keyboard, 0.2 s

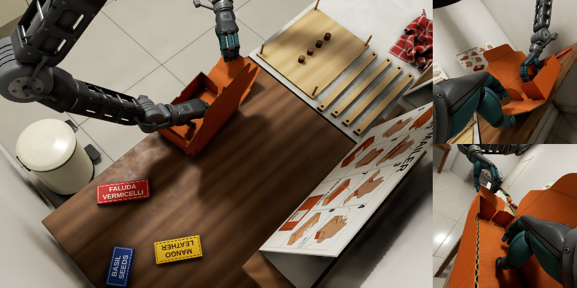R 4 1052 590, 32 94 10, 84 -33 44, 39, tips 15 21 124, 21 74 125, 4 74 126, -13 75 122. L 82 1003 805, 12 80 -59, -15 60 78, 47, tips 15 -15 125, 21 -77 126, 4 -77 125, -12 -77 122. Base. Camera 1079, 5 90 43, 100 -5 0

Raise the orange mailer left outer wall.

R> z11 L> a9 r23 s14 i1 e8 x3 thumb -1 -1 0
